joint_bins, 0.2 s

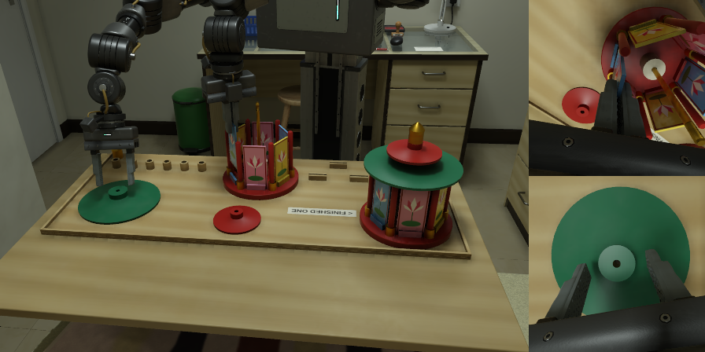R joints 88 19 -108 44 -55 10 -83, 754 -258 62, 31 14 -94, 42 -91 0, 62. L joints 110 -15 -128 59 -60 38 34, 596 -31 163, -1 0 -100, -72 70 0, 3. Torso joints 694. Base. Camera 1472 455 595, -79 -37 -49, -40 91 -4

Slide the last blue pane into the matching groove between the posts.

128 127 128 127 128 129 128 143 120 128 134 123 120 119 121 0 129 128 128 128
